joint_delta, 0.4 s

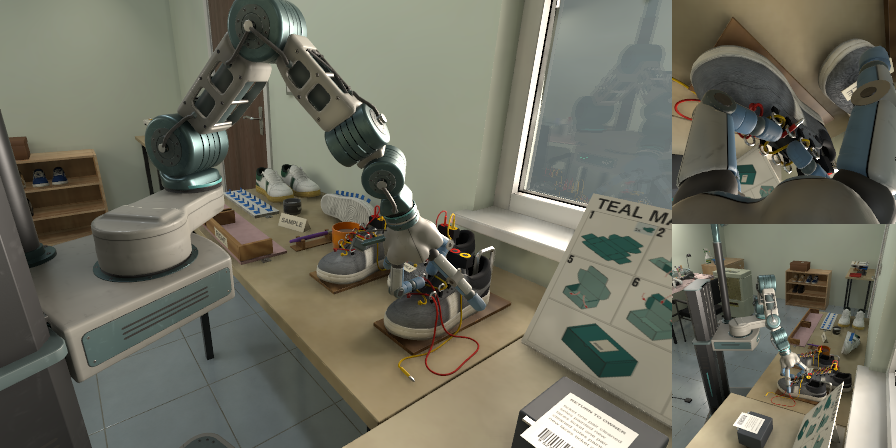R joints -25 102 38 108 -18 15 -49, 416 -352 80, 37 -23 -90, 86 -29 42, 16, tips 0 -16 128, 116 0 145, 0 18 126, -117 0 144. Torso joints 591. Base. Camera -229 -583 456, 77 54 -35, 58 -82 0

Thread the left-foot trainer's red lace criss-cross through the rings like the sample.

R497512465518488528505488t500506495i501500500m500492495r501500500
